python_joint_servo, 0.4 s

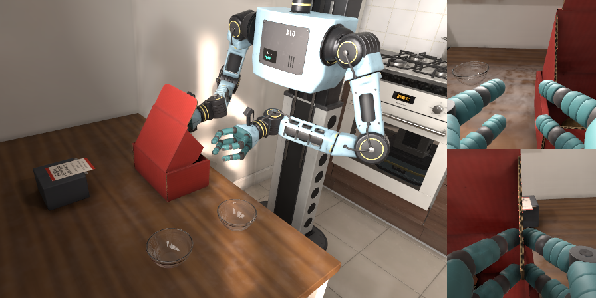R joints -13 27 -37 121 -62 -47 168, 480 -144 128, 99 -3 -14, -3 -100 -3, 0, tips 19 -7 131, 19 7 131, -19 8 131, -19 -6 131. L joints -1 32 -62 125 -65 -71 172, 420 87 138, 99 3 -15, 4 -100 1, 29, tips 18 23 131, 19 -22 131, -19 -22 131, -19 22 131. Torso joints 660. Base. Camera 949 720 588, -57 -67 -48, -78 62 6
right.servo_j([-0.221, 0.465, -0.644, 2.107, -1.088, -0.821, 2.937])
right.gripper.move(0.000)
right.move_thumb(0.019, -0.007, 0.131)
right.move_index(0.019, 0.007, 0.131)
right.move_middle(-0.019, 0.008, 0.131)
right.move_ring(-0.019, -0.006, 0.131)
left.servo_j([-0.018, 0.555, -1.089, 2.175, -1.143, -1.231, 2.993])
left.gripper.move(0.029)
left.move_thumb(0.018, 0.023, 0.131)
left.move_index(0.019, -0.022, 0.131)
left.move_middle(-0.019, -0.022, 0.131)
left.move_ring(-0.019, 0.022, 0.131)
torso.move(0.660)
base.move(0.000, 0.000, 0.000)

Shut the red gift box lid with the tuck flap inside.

right.servo_j([-0.222, 0.464, -0.645, 2.106, -1.090, -0.822, 2.938])
right.move_thumb(0.019, 0.001, 0.128)
right.move_index(0.019, -0.006, 0.124)
right.move_middle(-0.019, -0.005, 0.125)
right.move_ring(-0.019, 0.003, 0.126)
left.servo_j([0.085, 0.796, -0.938, 2.305, -0.703, -1.094, 2.670])
left.gripper.move(0.030)
left.move_index(0.019, -0.023, 0.131)
left.move_middle(-0.019, -0.023, 0.131)
left.move_ring(-0.019, 0.023, 0.131)
